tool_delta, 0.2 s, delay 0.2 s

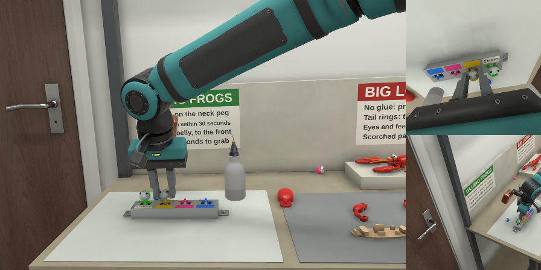R -95 268 726, 3 96 28, -100 1 7, 23. Camera 1122, -1 20 98, 100 5 0

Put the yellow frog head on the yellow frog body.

R500500503500500500515
